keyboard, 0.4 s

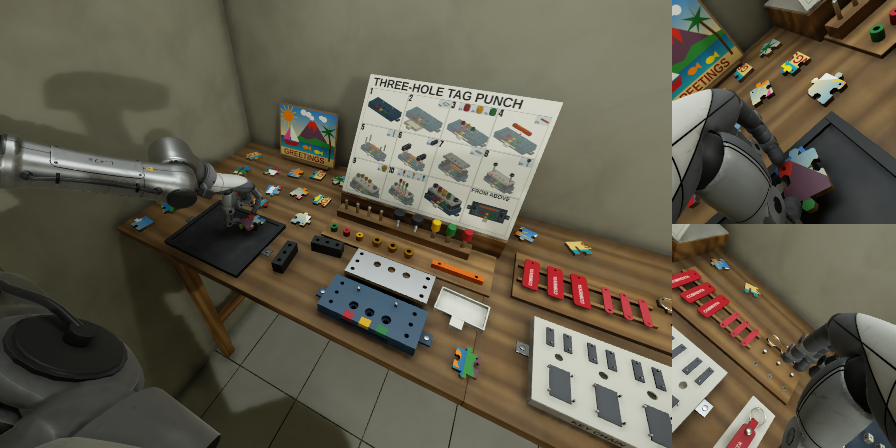R 577 333 94, 0 100 0, 34 0 94, 104, tips 9 -10 133, 25 112 135, 7 113 135, -11 113 131. L -232 505 587, 4 100 -3, -64 0 -77, 20, tips 15 -25 122, 18 -74 124, 7 -48 68, -11 -46 60. Base. Head 28 42. Camera 1382, 0 67 74, 100 0 0

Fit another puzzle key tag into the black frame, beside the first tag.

L> a14 f7 s18 q12 l1 x15
